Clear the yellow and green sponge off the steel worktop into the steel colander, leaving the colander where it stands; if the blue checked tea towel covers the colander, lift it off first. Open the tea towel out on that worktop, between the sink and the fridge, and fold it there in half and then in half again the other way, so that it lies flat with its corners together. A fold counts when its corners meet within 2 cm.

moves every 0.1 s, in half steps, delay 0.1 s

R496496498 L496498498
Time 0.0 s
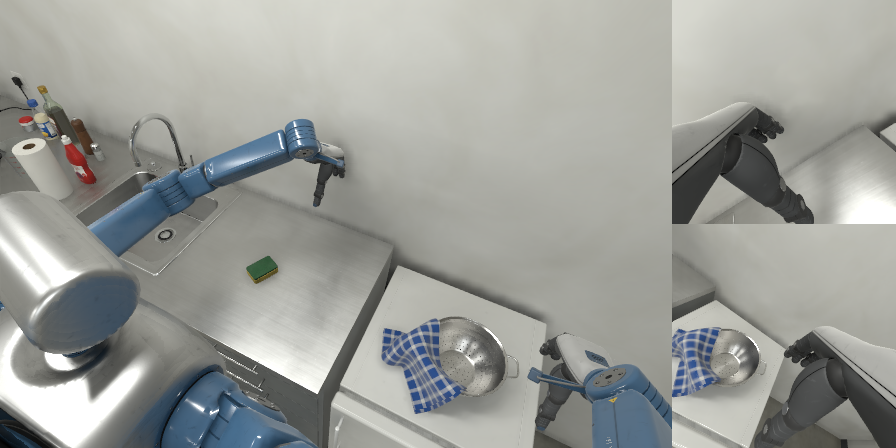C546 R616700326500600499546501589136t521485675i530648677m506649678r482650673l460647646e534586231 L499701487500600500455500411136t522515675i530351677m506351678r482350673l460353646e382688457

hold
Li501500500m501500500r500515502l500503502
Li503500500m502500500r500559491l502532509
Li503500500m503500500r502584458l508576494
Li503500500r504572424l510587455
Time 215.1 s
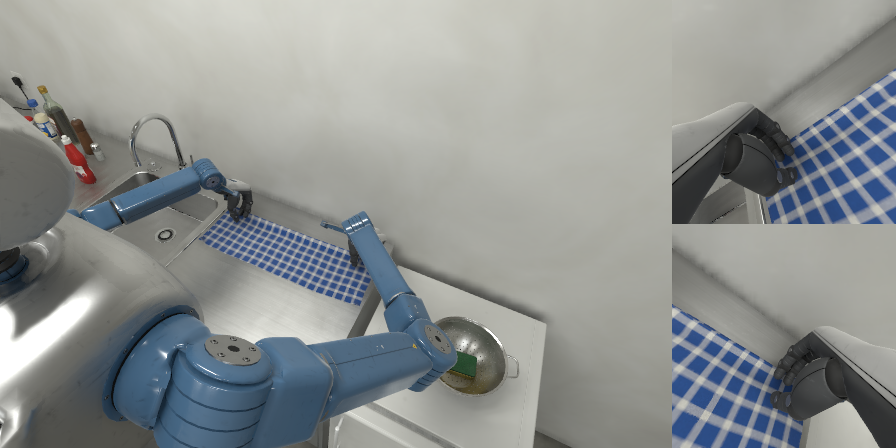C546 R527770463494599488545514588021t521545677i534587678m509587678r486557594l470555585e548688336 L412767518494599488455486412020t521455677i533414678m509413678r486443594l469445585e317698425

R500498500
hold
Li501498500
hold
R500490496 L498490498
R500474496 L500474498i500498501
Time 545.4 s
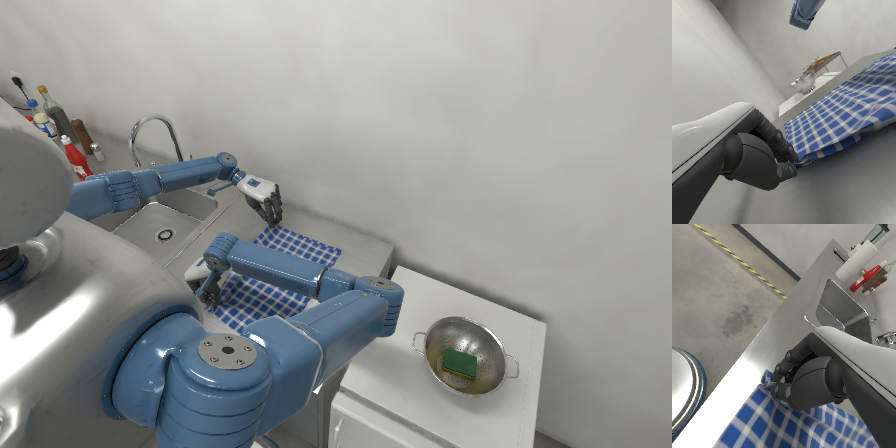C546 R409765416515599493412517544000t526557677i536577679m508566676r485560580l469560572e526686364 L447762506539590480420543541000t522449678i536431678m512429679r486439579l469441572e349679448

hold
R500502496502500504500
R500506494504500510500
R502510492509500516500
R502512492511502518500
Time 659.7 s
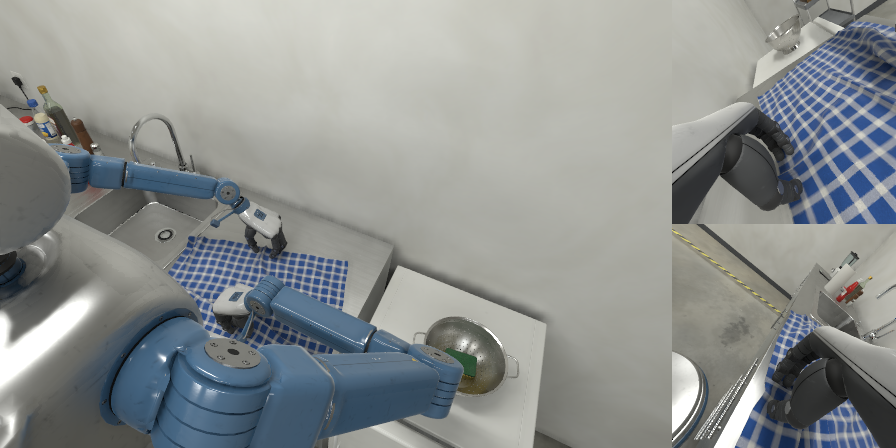C546 R431770393499600500411499546029t521530677i534578678m509583678r486557593l469556584e550691325 L445768473501600500403501524042t522476676i534413678m509412677r486443594l470444585e322662452

Rt501511499i500494500m500495500 Li500505500m500505500
Rt501511499i500494499m500495500 Li500505500m500505500
Rt501511499m500495500 Li500505500m500505500
Rt501511499m500495499 Li500506500m500504501
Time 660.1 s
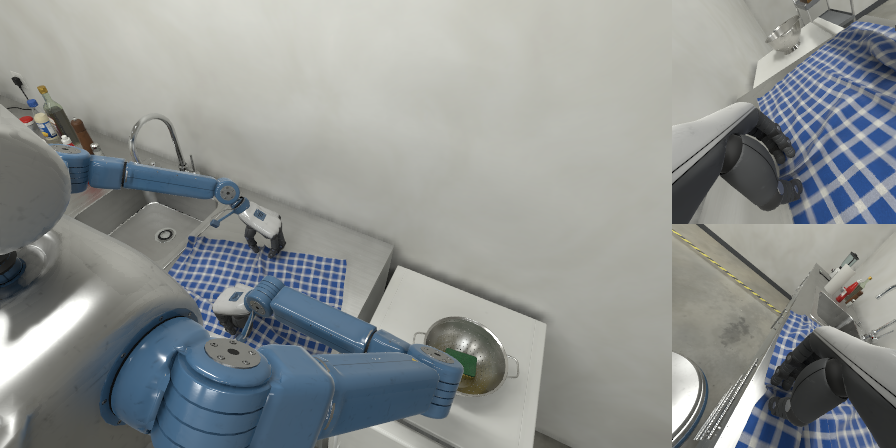C546 R431770393499600500411499546017t521536677i534572679m509577678r486557593l469556584e550691325 L445768473501600500403501524036t522476676i534419678m509419678r486443594l470444585e322662452

Rt501511499m500494500 Li500506500m500504501
Rt501510499 Li500506499m500505500
Rt500510499 Li500506499m500505500
Rt500510499 Li500505499m500505500
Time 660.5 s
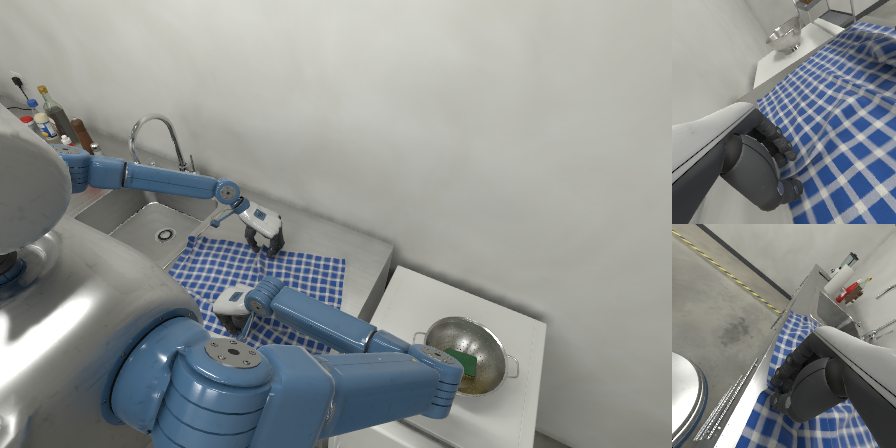C546 R431770393499600500411499546007t521542677i534569678m509571678r486557593l469556584e551691325 L445768473502600500403502524030t522476676i534426678m509425678r486443594l470444585e322662452

Rt501510499 Lt500494500i500502500m500499500
Rt501510499 Lt500481499i498504499m499504498r500499498l500500498
Rt501510499 Lt501469495i497510496m499509495r500500496l501500496
Rt501511498i498497499m500496498 Lt503461491i495515494m498515493r500500496
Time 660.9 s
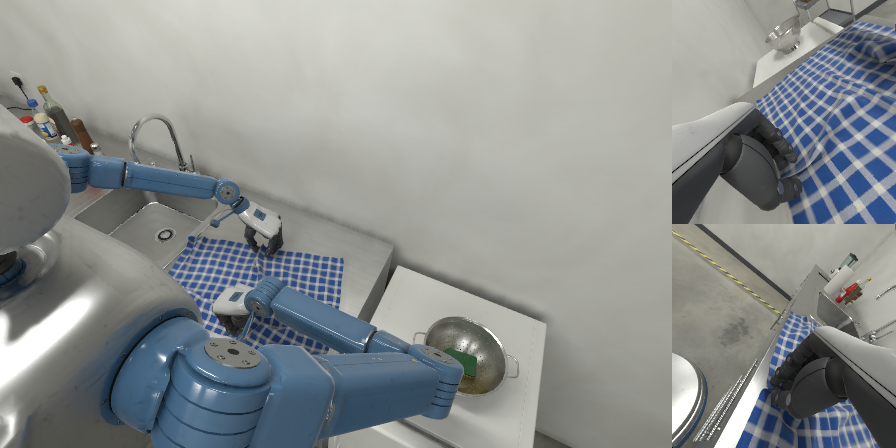C546 R430770393498600501411498546002t520547678i534570678m509570679r486557593l469556584e551691325 L444768473501600500403501524022t522473676i533430678m509429677r486443594l470444585e322662452

Rt503523492i496490496m499490494r500501497l501500497 Lt503469491i496513495m499514494r500500496l501499496
Rt504535487i495484494m498484491r500500496l501501496 Lm500509496r500500496l501499496
Rt505537485i495483493m498483490r500500496 Lt503474492r500500496
Rr500500496l501501496 Lt503473492r500499496l500499497
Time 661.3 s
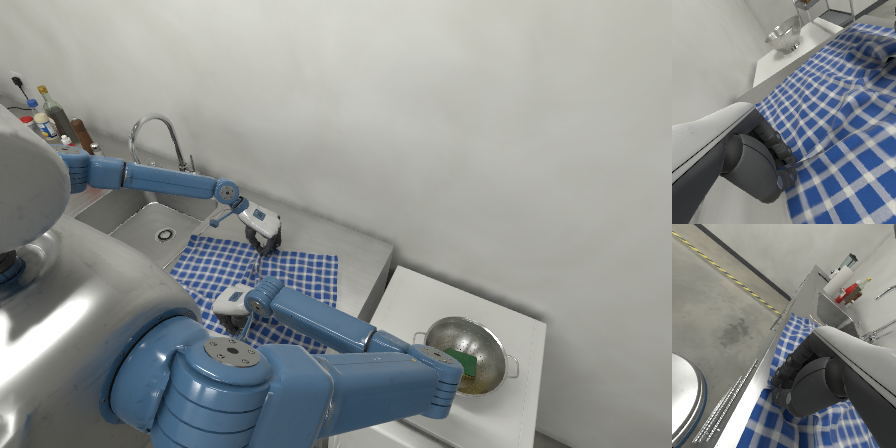C546 R430770393498600501411498546000t519549677i534569678m507570678r486557590l470557581e551691325 L444769474501600500403501524000t522456674i530435676m505439674r486443587l470443579e322662451

Rr500500496 Lr500499496l500499497
Rr500501496l501501497 Lt503473491r499499496l500499497
Rr500501496l500501497 Li498513494r499499496l500499497
Rr500501496l500501497 Ll500499497
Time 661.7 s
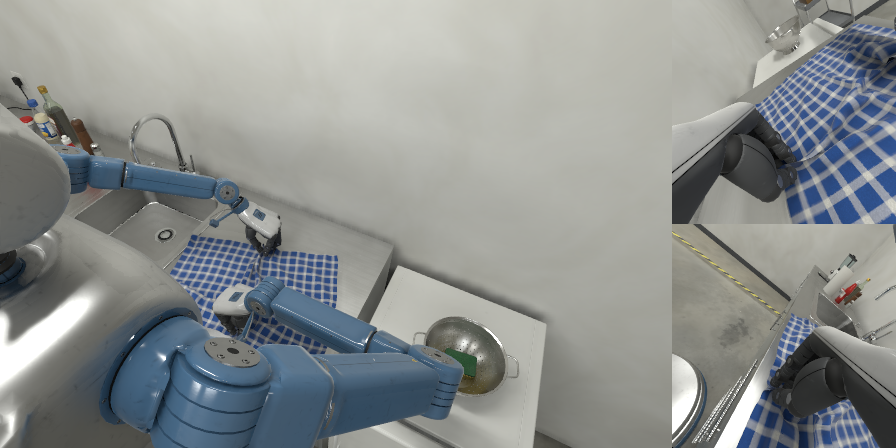C546 R430770393498600501411498546000t520550677i534568677m506570678r486557586l470557578e551691325 L444769474502600500403502524000t522455674i531434677m505438674r486442583l470442575e322662451

Rr499501496l500501497 Lr500498498l500499498
Rr499501497l500501497 Li496512495
Rr499501497 Lr500498499
Rr500502498 Lr499498499
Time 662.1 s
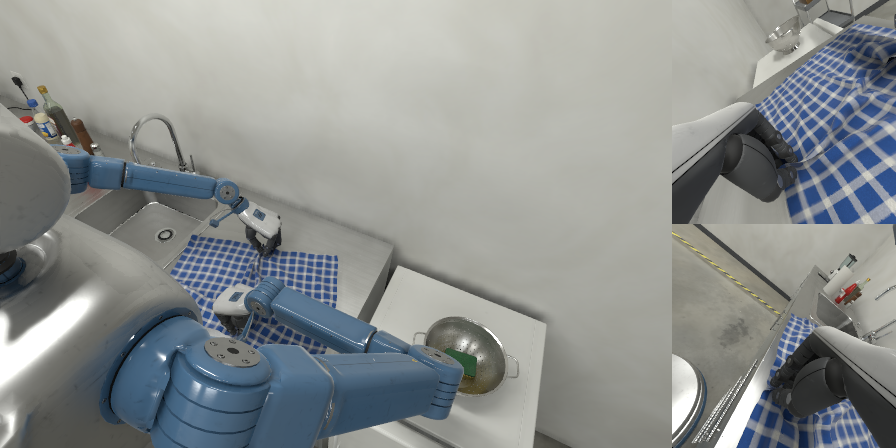C546 R430770393498600501411498546000t520550677i534568677m506570678r486558582l469559574e551691324 L444769474502600500403502524000t522454674i533435676m505438674r486441580l469441573e322662451

Rl500500499 Li495511495
Rr500502499
hold
hold
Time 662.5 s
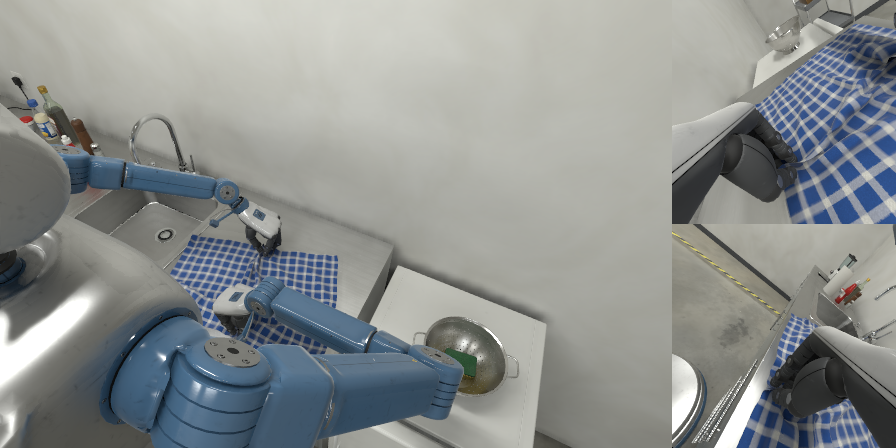C546 R430770393498600501411498546000t520550677i534568677m506570678r486560580l469559572e551691324 L444769474502600499403502524000t522454674i532435676m505438674r485439580l469441572e322662451

hold
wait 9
R500498496 L502494494
R500484496 L502478494
R500470498 L502460498
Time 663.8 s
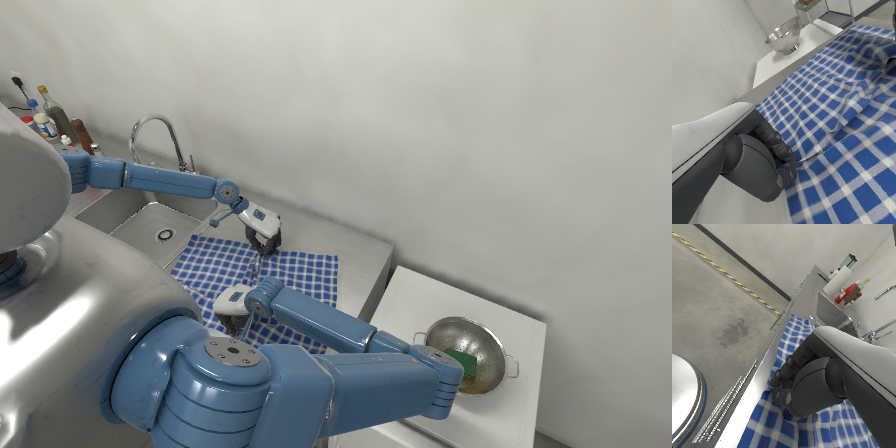C546 R430769393498600501411498546000t520551677i534568677m506567677r486561579l469559572e551691324 L444768473502600499403502524000t522454674i532434677m505438674r485439580l469441572e322662451

R500458496 L504448500i497513494
R500454498 L512444503500504500500e513478511
R500452502 L524446509500508500500t502475492e529480515
R500448510500498498500 L539446518500512500500e547486518
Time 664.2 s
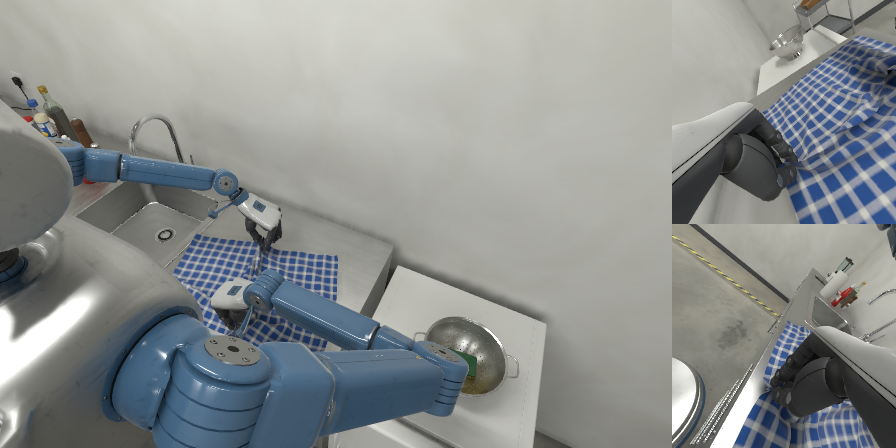C546 R430761394497600501411497546000t520551677i534568677m506567677r486561579l469559572e552689325 L446757474503600500403503526000t522452674i534434677m505438674r485439580l469441572e320658453

R501442516 L549446524500514502500
R501438520 L553444527500516502500
R499436520498500498500 L553444526500516502500t502476491
R499438516 L549446524500514502500
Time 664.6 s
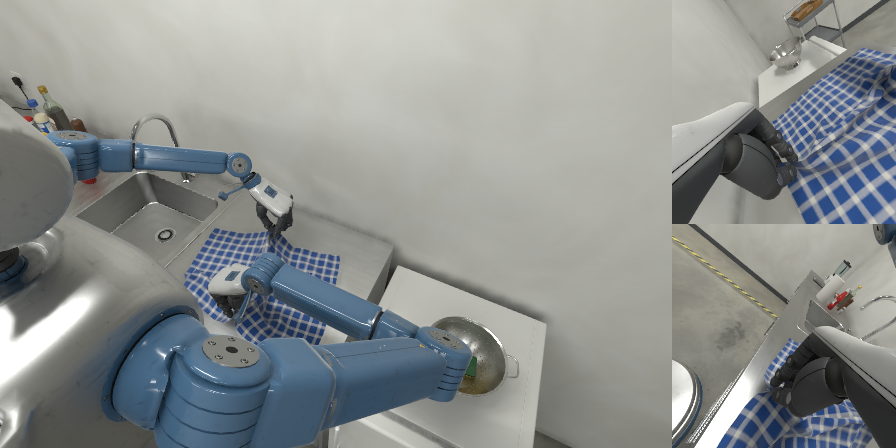C546 R430748398498600501411498545000t520551677i534568677m506567677r486561579l469559572e554684330 L456746480502600499407502536000t523451674i534433677m505438674r485439580l469441572e329655456

R499444514 L545448522500514502500
R498458510 L535458516502510500500
R498472508 L524472509502506500500e538490506
R498484502 L512484505
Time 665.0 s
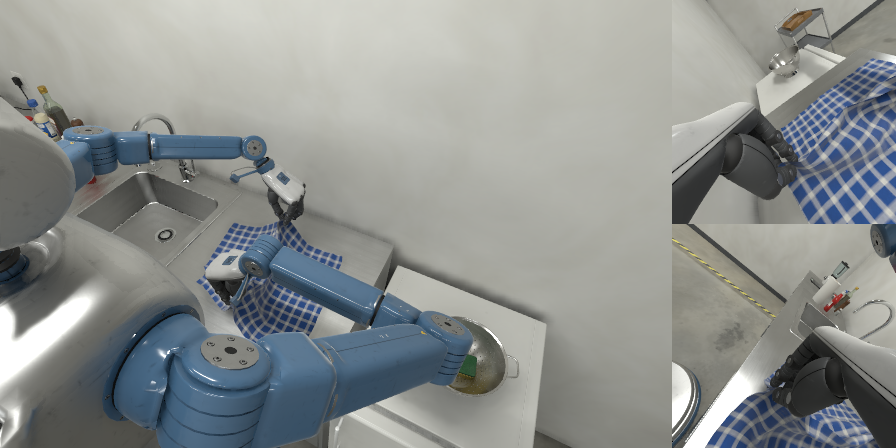C546 R430738401499600501411499545000t520551677i534568677m506567677r486561579l469559572e554679336 L465737484501600499410501544000t523451674i534433677m505438674r485439580l469441572e341652459

hold
hold
hold
hold
hold
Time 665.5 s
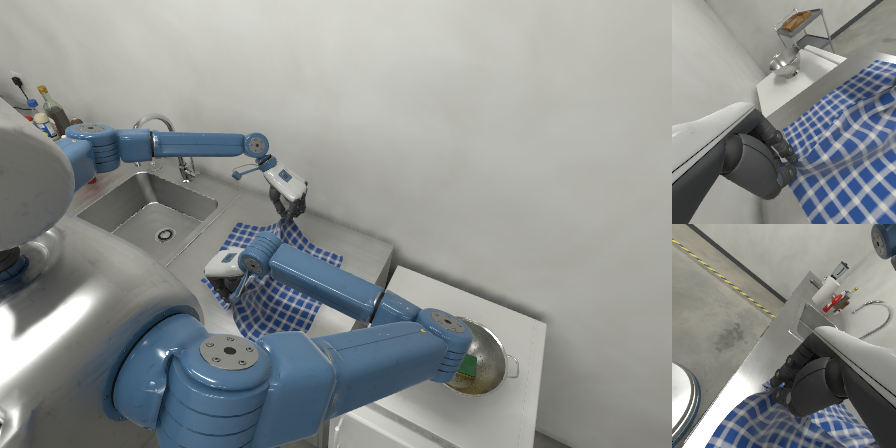C546 R430737402499600500411499545000t520551677i534568677m506567677r486561579l469559572e554679337 L466736485501600499411501545000t523451674i534433677m505438674r485439580l469441572e343651459

L500498496500502500500
hold
hold
hold
R502480496 L504480498
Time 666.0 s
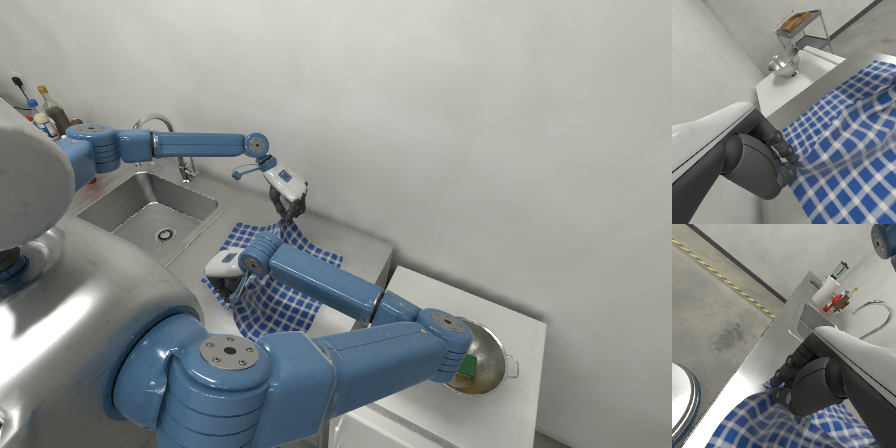C546 R430737402499600500411499545000t520551677i534568677m506567677r486561579l469559572e554679337 L466736485501600499411501546000t523451674i534433677m505438674r485439580l469441572e343651459

R504462498 L510460500
R506440498 L516436501
R508428496 L522424501e520466509
R510416498 L524416501e525458511
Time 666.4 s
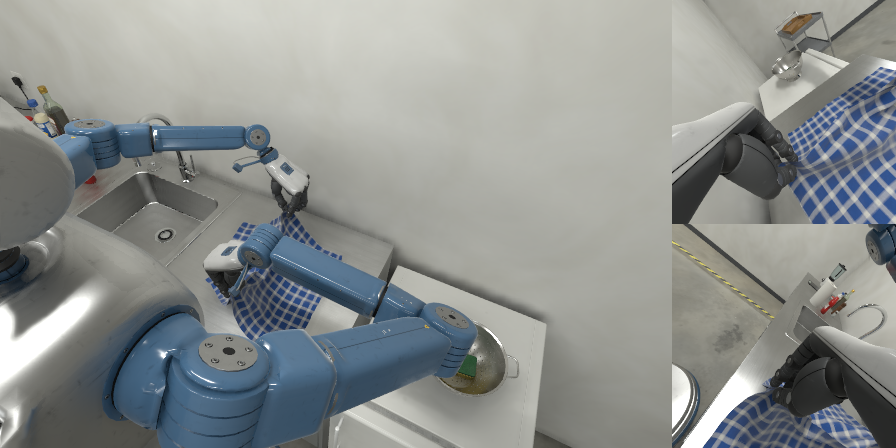C546 R431728402499600501411499545000t520551677i534568677m506567677r486561579l469559572e556675338 L468726486501600499411502545000t523451674i534433677m505438674r485439580l469441572e343648460

R510414496 L526414501
R512414495 L528414501
R516416493e519444517 L530416499
R525420489 L536418494
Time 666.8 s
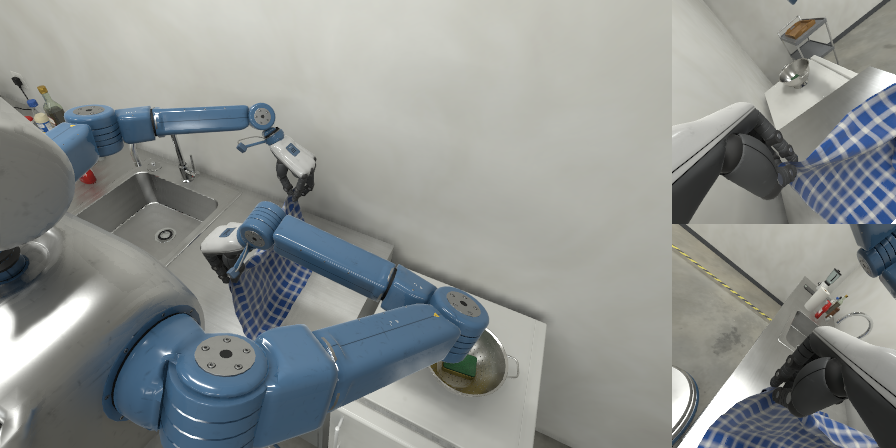C546 R434710402499600501411498545000t520551677i534568677m506567677r486561579l469559572e559666342 L474709486501600499411502546000t523451674i534433677m505438674r485439580l469441572e347639462

R533424484 L545422488e550464506
R543428480 L553428481e556464503
R551436474 L559434477e562470501
R557442469 L563440473e566474499
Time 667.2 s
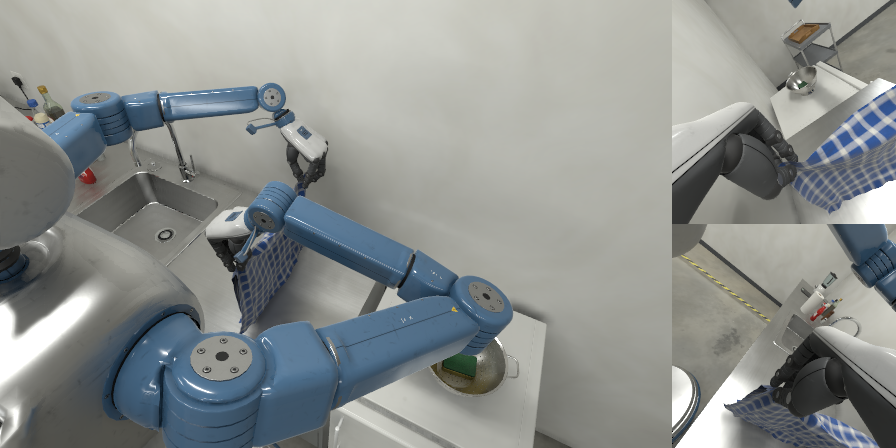C546 R443692398499600501411498545000t520551677i534568677m506567677r486561579l469559572e567652337 L486691484501600499411501546000t523451674i534433677m505438674r485439580l469441572e357630464

R561446469 L565444471e570478497
R559450471 L563448471e570478495
R553454473 L559452473e566476493
R541464480498500498500 L543460480e554480493
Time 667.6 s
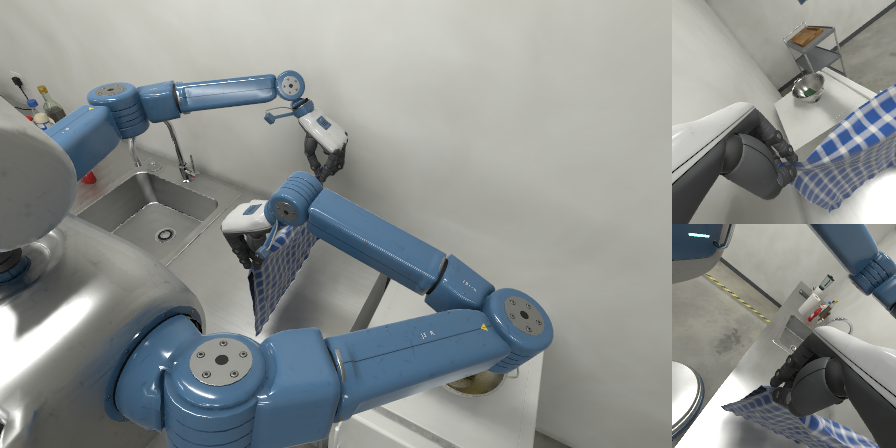C546 R454683393498600501411498545000t520551677i534568677m506567677r486561579l469559572e573646327 L498682479501600499411501546000t523451674i534433677m505438674r485439580l469441572e367625463

R527474485 L527472487e540490494
R512486493 L512484493e522500495
Le516508497
hold
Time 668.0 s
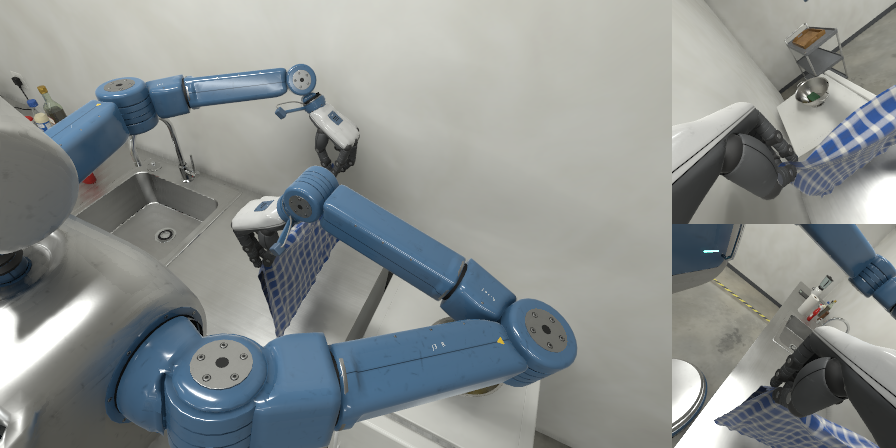C546 R460678390499600501411498545000t520551677i534568677m506567677r486561579l469559572e577641320 L504677476501600499411501546000t523451674i534433677m505438674r485439580l469441572e374621462

hold
hold
hold
R496498496
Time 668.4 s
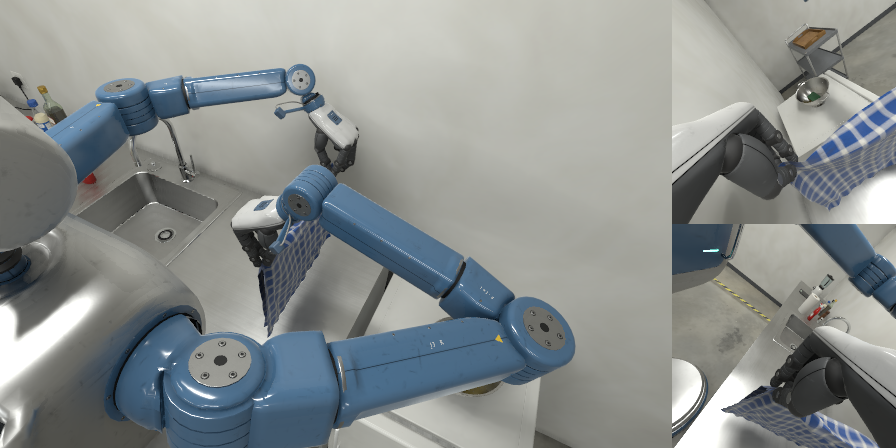C546 R460678391499600500411499545000t520551677i534568677m506567677r486561579l469559572e577641320 L504677477501600499411501546000t523451674i534433677m505438674r485439580l469441572e374622462

R494498496 L494496498
hold
hold
hold
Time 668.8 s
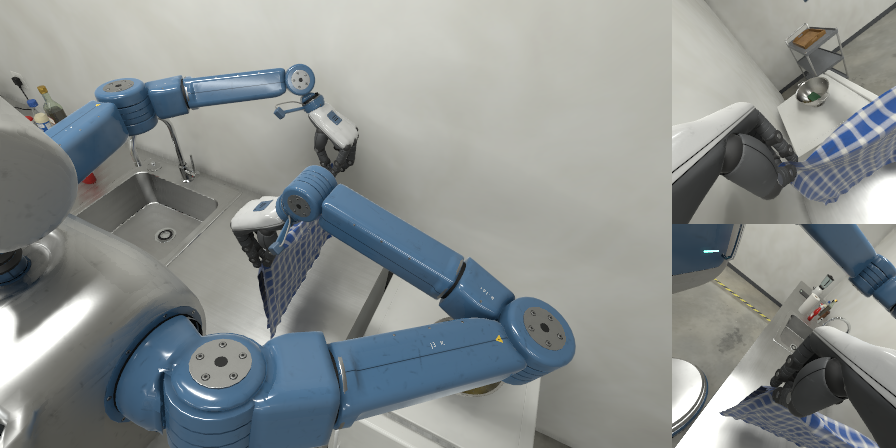C546 R460678390499600501411499545000t520551677i534568677m506567677r486561579l469559572e577641320 L504677477501600499411501546000t523451674i534433677m505438674r485439580l469441572e373622463

hold
hold
hold
hold
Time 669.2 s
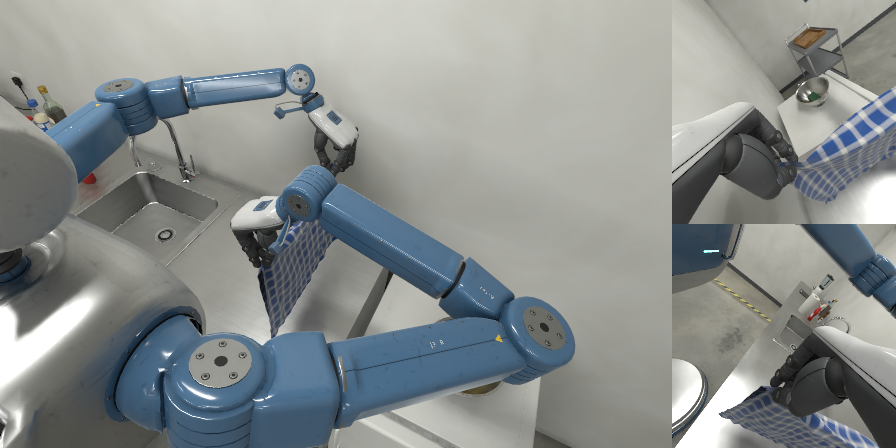C546 R460678390499600500411499545000t520551677i534568677m506567677r486561579l469559572e577641320 L504677477501600499411501546000t523451674i534433677m505438674r485439580l469441572e373622463

hold
hold
hold
hold
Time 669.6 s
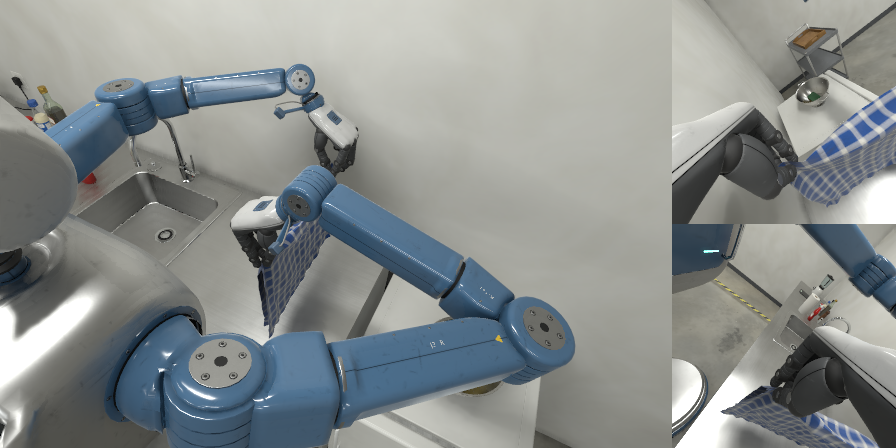C546 R460678390499600500411499545000t520551677i534568677m506567677r486561579l469559572e577641320 L504677477501600499411501546000t523451674i534433677m505438674r485439580l469441572e373622463

hold
hold
hold
hold
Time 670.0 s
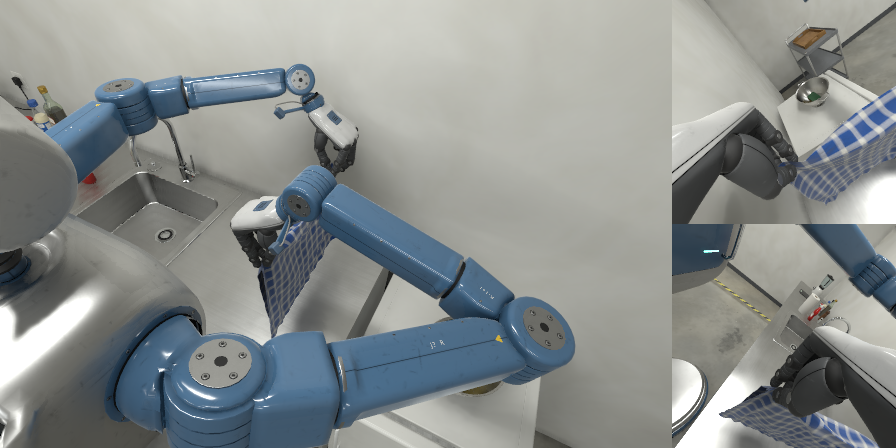C546 R460678390499600500411499545000t520551677i534568677m506567677r486561579l469559572e577641320 L504677477501600499411501546000t523451674i534433677m505438674r485439580l469441572e373622463

hold
hold
hold
hold
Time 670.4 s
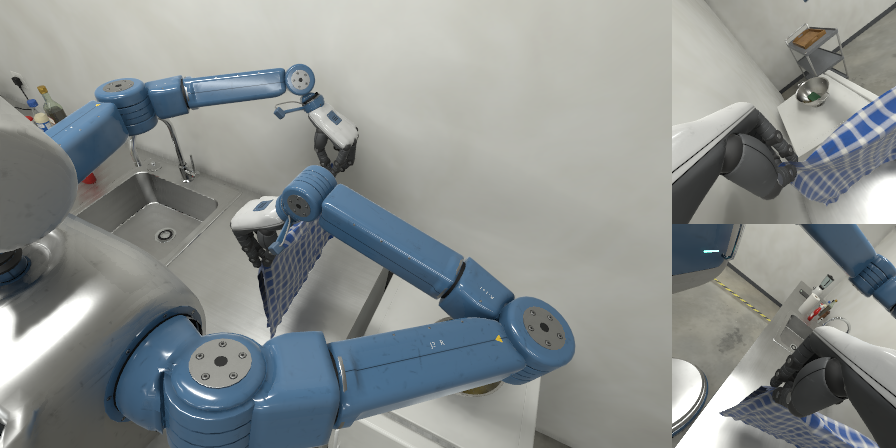C546 R460678390499600500411499545000t520551677i534568677m506567677r486561579l469559572e577641320 L504677477501600499411501546000t523451674i534433677m505438674r485439580l469441572e373622463

hold
hold
hold
hold
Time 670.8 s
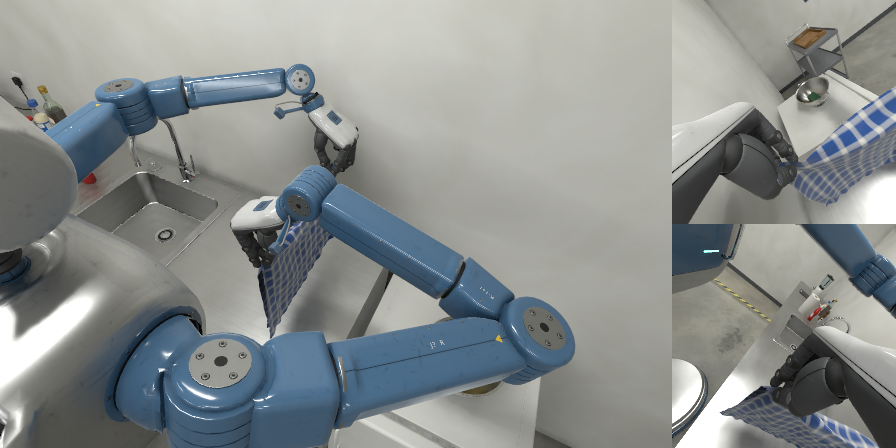C546 R460678390499600500411499545000t520551677i534568677m506567677r486561579l469559572e577641320 L504677477501600499411501546000t523451674i534433677m505438674r485439580l469441572e373622463

hold
hold
hold
hold
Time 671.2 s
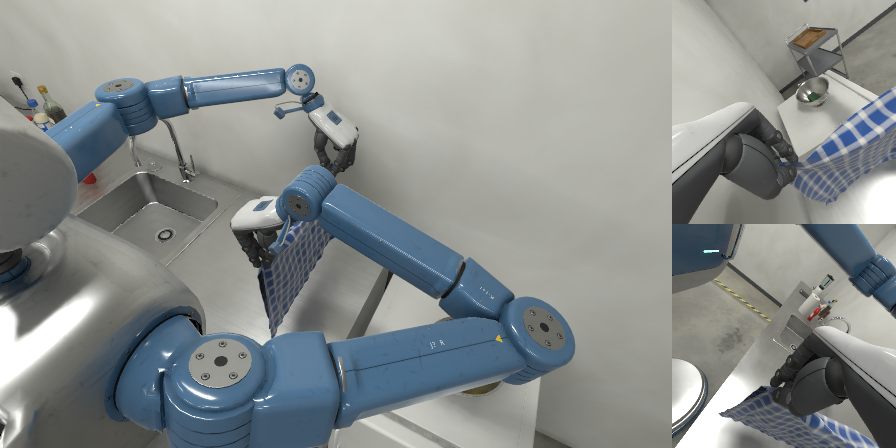C546 R460678390499600500411499545000t520551677i534568677m506567677r486561579l469559572e577641320 L504677477501600499411501546000t523451674i534433677m505438674r485439580l469441572e373622463

hold
hold
hold
hold
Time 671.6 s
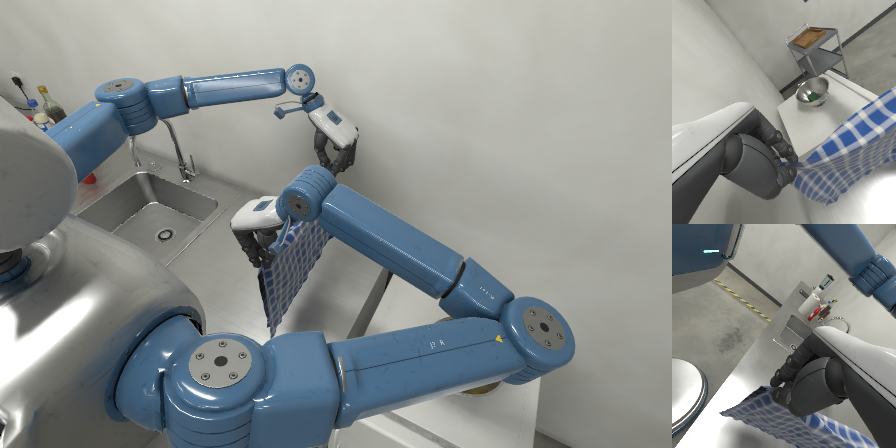C546 R460678390499600500411499545000t520551677i534568677m506567677r486561579l469559572e577641320 L504677477501600499411501546000t523451674i534433677m505438674r485439580l469441572e373622463

hold
R500498498 L498498496
R514498489 L514498489
R531498481 L531498481
R553498469 L555496469
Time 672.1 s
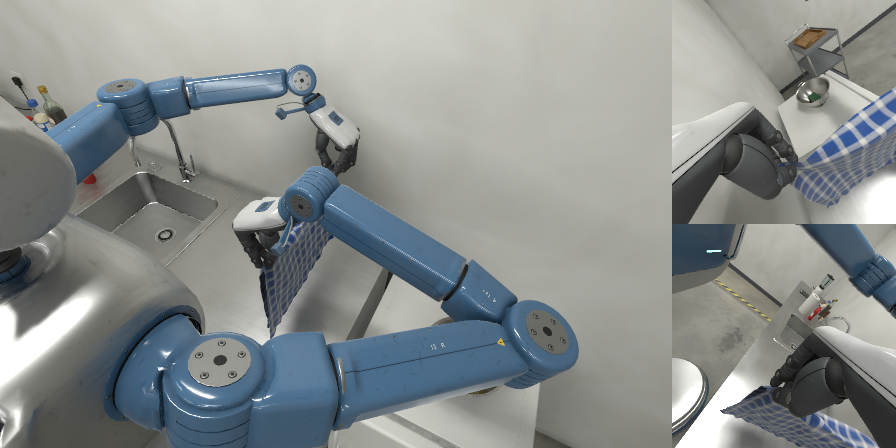C546 R462678389499600501411499545000t520551677i534568677m506567677r486561579l469559572e577641318 L506677476501600499411502546000t523451674i534433677m505438674r485439580l469441572e374622462

R568498461 L570496461e577498480
R578500456 L580498456e583494474
R580500456 L580498456
R578500456 L576498458
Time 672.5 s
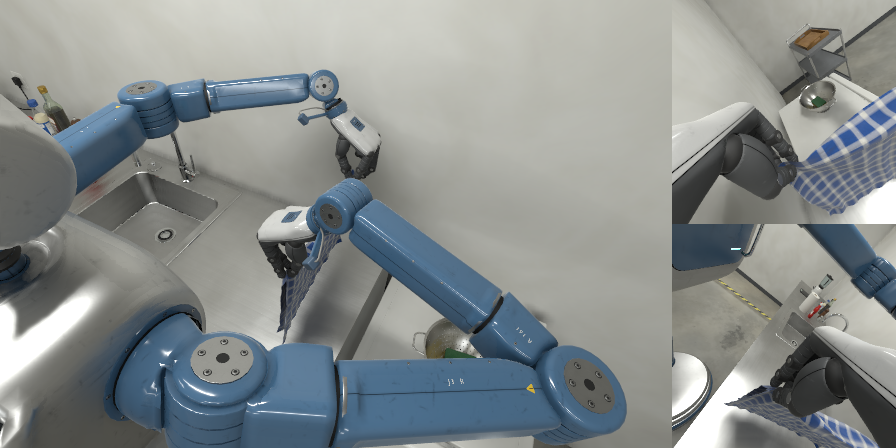C546 R477678382499600501411498545000t520551677i534568677m506567677r486561579l469559572e581637297 L521677468501600498411501546000t523451674i534433677m505438674r485439580l469441572e388621459

R574500458 L574500460
R574498460 L574498460e590496460
R576500460 L576498458
R578500460 L576496460
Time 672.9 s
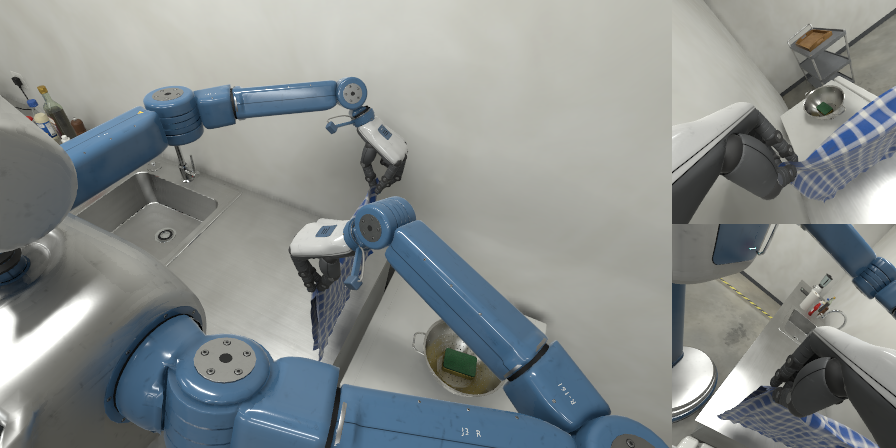C546 R494679373498600501411498545000t520551677i534568677m506567677r486561579l469559572e581630273 L539678460500600498411501546000t523451674i534433677m505438674r485439580l469441572e405621452

R576502460 L576500458
R564514463 L564516463
R551530470 L551530470
R533542482 L531542483
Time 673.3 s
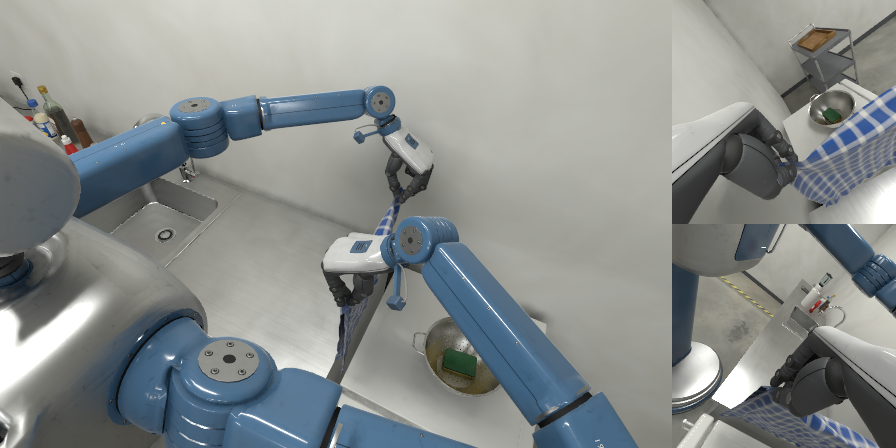C546 R512682364498600501411498545000t520551677i534568677m506567677r486561579l469559572e576622251 L556681451500600498411501546000t523451674i534433677m505438674r485439580l469441572e425623439

R518550493 L516550491e533522468
R504554498 L502556498e519524479
R498554498 L496554500e515534481
R496546498 L494546498e515536481
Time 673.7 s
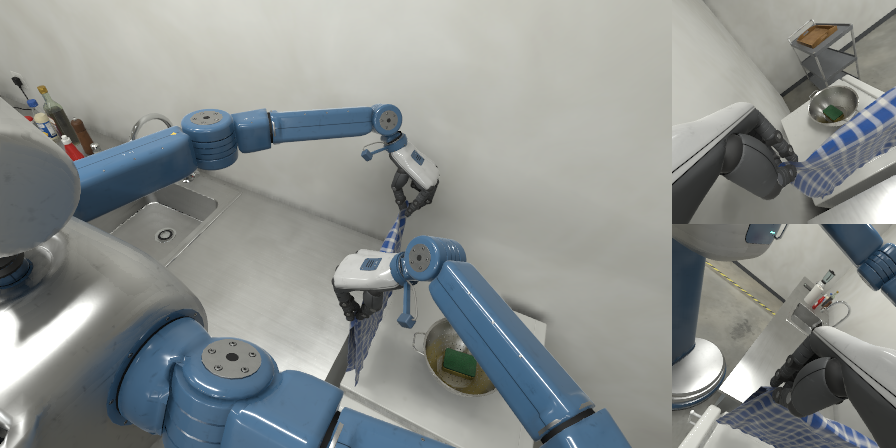C546 R514692363498600500411498545000t520551677i534568677m506567677r486561579l469559572e576623249 L559691450500600499411501546000t523451674i534433677m505438674r485439580l469441572e428626436

R496536498 L496536496e515524481
R496520496 L496518494e515514483
L494504496
hold
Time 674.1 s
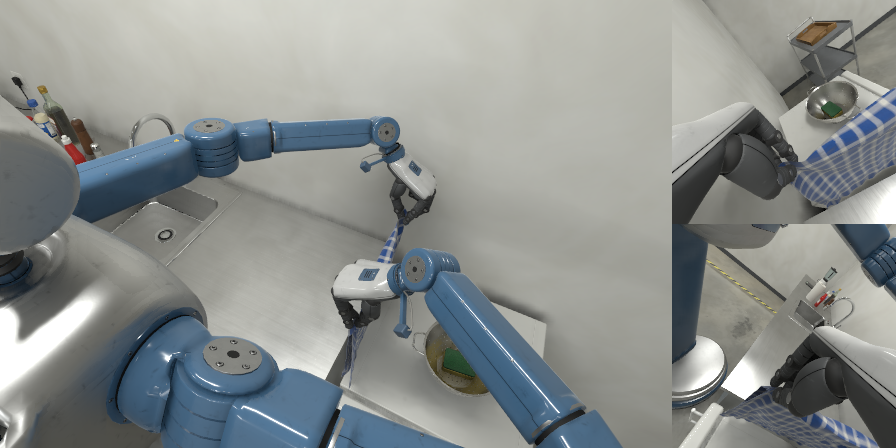C546 R514699362498600500411499545000t520551677i534568677m506567677r486561579l469559572e576624250 L559698450501600499411501546000t523451674i534433677m505438674r485439580l469441572e428631436

hold
hold
hold
R496496502
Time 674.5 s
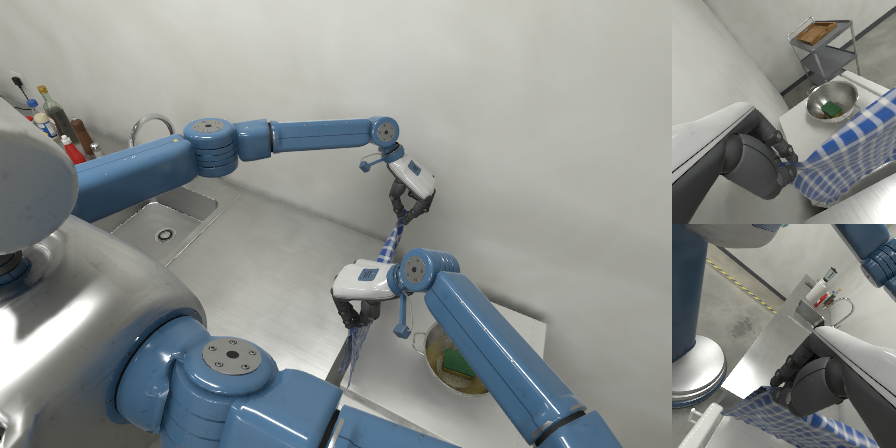C546 R514699363499600500411499545000t520551677i534568677m506567677r486561579l469559572e576624250 L559698450501600499411501546000t523451674i534433677m505438674r485439580l469441572e428631436

R496496502 L494496500
hold
hold
hold
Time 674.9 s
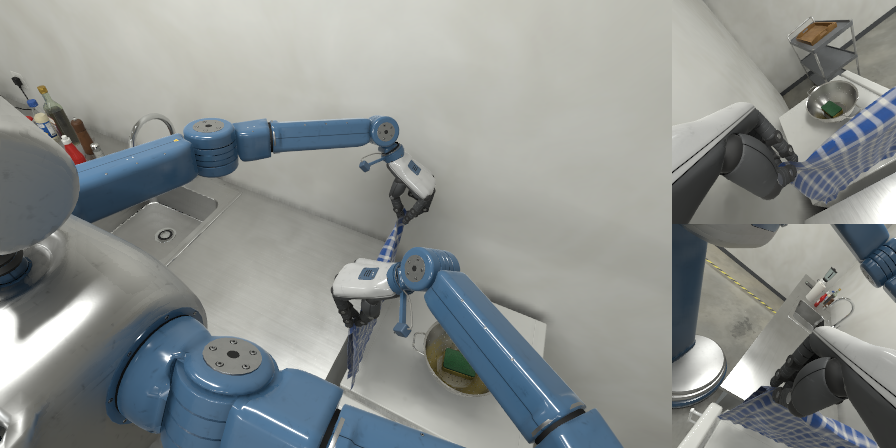C546 R514699363499600500411499545000t520551677i534568677m506567677r486561579l469559572e576624250 L559698451501600499411501546000t523451674i534433677m505438674r485439580l469441572e428631436

hold
hold
hold
hold
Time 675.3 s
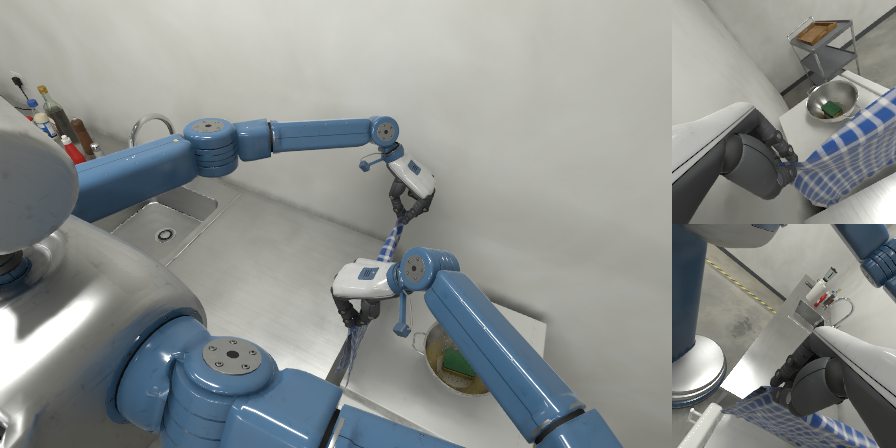C546 R514699363499600500411499545000t520551677i534568677m506567677r486561579l469559572e576624250 L559698451501600499411501546000t523451674i534433677m505438674r485439580l469441572e428631436

hold
hold
hold
hold
